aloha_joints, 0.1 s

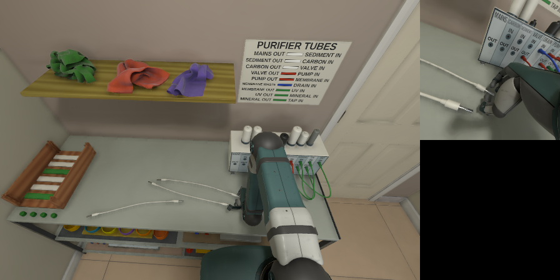R joints -2 81 119 -69 28, 473 46 826, 24 29 -93, 93 -34 13, 11, tips 17 29 106, 17 65 108, 6 43 74. Torso joints 844. Base. Head 2 48. Camera 19 176 1794, 67 2 -74, 4 -100 0
[-0.039, 1.411, 2.081, -1.201, 0.486, 0.11, 0.017, 0.029, 0.106, 0.017, 0.065, 0.108, 0.006, 0.043, 0.074, 0.844, 0.000, 0.000, 0.000, 0.036, 0.839]

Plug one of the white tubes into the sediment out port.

[-0.058, 1.398, 2.024, -1.077, 0.512, 0.11, 0.017, 0.029, 0.106, 0.018, 0.066, 0.108, 0.006, 0.044, 0.075, 0.844, 0.000, 0.000, 0.000, 0.035, 0.839]
